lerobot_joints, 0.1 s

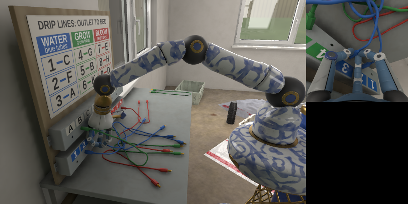R joints 24 62 27 59 -31 54 -80, 704 -139 68, 19 -7 -98, 11 99 -6, 7, tips 0 -16 146, 8 7 144, -4 6 143. Torso joints 513. Base. Camera 608 530 529, -16 -90 -40, -98 18 0
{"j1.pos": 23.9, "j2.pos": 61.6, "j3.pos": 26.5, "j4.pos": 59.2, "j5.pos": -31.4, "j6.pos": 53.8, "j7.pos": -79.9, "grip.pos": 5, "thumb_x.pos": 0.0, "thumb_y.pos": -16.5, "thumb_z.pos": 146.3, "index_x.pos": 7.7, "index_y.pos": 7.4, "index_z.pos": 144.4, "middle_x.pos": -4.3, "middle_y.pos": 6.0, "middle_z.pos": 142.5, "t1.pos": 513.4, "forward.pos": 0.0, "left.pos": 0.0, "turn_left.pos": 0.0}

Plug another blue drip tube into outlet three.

{"j1.pos": 23.8, "j2.pos": 59.0, "j3.pos": 24.8, "j4.pos": 65.0, "j5.pos": -33.6, "j6.pos": 45.9, "j7.pos": -76.4, "grip.pos": 7, "thumb_x.pos": 0.0, "thumb_y.pos": 6.5, "thumb_z.pos": 133.3, "index_x.pos": -14.3, "index_y.pos": -8.6, "index_z.pos": 126.4, "middle_x.pos": 13.2, "middle_y.pos": -7.9, "middle_z.pos": 127.5, "t1.pos": 513.4, "forward.pos": 0.2, "left.pos": 0.0, "turn_left.pos": 0.0}
